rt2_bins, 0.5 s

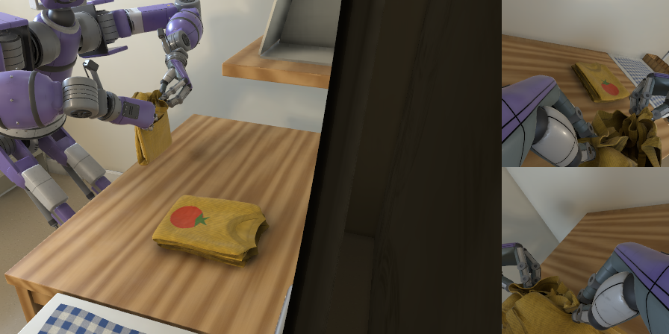R 466 -136 183, -46 70 -55, 88 45 -15, 0, tips 17 40 125, 22 51 126, 8 51 126, -13 48 122. L 442 -6 182, -22 -81 -55, -98 16 16, 0, tips 12 -37 124, 22 -49 125, 5 -53 127, -12 -48 122. Base. Camera 1091 -941 592, -32 81 -49, 92 39 3

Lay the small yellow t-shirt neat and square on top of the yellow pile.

0 127 126 130 126 131 120 255 128 128 128 128 128 128 128 128 128 128 128 128 127 125 130 128 131 139 254 128 128 128 128 128 128 128 128 128 128 128 128 128 128 128
